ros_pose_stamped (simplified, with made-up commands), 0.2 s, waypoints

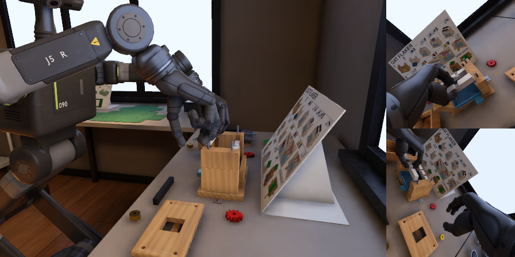R 574 -252 221, 0 0 -100, 85 53 0, 26, tips 15 26 125, 24 67 125, 6 67 125, -10 40 66, -21 39 59. L 570 -3 158, 5 -5 -100, -100 3 -5, 9, tips 15 -33 124, 24 -57 125, 7 -57 126, -10 -43 56, -22 -42 51. Base. Camera 699 -708 377, -25 93 -28, 97 25 -2
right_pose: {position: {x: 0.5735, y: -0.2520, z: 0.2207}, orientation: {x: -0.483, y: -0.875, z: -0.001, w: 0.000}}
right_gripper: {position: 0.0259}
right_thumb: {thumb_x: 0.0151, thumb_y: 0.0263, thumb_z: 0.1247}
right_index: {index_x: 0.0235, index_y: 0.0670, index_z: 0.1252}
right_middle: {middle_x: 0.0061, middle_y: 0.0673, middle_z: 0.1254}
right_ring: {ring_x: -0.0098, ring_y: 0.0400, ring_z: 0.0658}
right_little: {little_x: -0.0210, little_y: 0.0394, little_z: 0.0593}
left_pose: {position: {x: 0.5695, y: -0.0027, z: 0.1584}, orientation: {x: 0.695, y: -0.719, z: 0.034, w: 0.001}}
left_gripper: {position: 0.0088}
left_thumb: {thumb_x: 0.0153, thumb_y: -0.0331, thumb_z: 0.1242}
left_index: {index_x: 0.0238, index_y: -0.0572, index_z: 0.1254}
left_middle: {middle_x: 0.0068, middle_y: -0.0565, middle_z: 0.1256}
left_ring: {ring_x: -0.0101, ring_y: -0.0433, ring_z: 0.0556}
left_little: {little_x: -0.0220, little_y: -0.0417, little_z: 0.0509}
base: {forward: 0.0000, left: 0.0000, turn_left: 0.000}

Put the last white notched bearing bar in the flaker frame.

right_pose: {position: {x: 0.5737, y: -0.2520, z: 0.2206}, orientation: {x: -0.483, y: -0.875, z: -0.001, w: 0.000}}
right_gripper: {position: 0.0260}
right_thumb: {thumb_x: 0.0153, thumb_y: 0.0268, thumb_z: 0.1247}
right_index: {index_x: 0.0235, index_y: 0.0665, index_z: 0.1252}
right_middle: {middle_x: 0.0060, middle_y: 0.0678, middle_z: 0.1254}
right_ring: {ring_x: -0.0099, ring_y: 0.0399, ring_z: 0.0663}
right_little: {little_x: -0.0217, little_y: 0.0395, little_z: 0.0589}
left_pose: {position: {x: 0.5697, y: -0.0016, z: 0.1552}, orientation: {x: 0.696, y: -0.717, z: 0.033, w: 0.003}}
left_gripper: {position: 0.0000}
left_thumb: {thumb_x: 0.0170, thumb_y: -0.0518, thumb_z: 0.1176}
left_index: {index_x: 0.0220, index_y: -0.0491, index_z: 0.1224}
left_middle: {middle_x: 0.0057, middle_y: -0.0457, middle_z: 0.1205}
left_ring: {ring_x: -0.0104, ring_y: -0.0427, ring_z: 0.0556}
left_little: {little_x: -0.0214, little_y: -0.0413, little_z: 0.0513}
base: {forward: 0.0000, left: -0.0001, turn_left: 0.000}
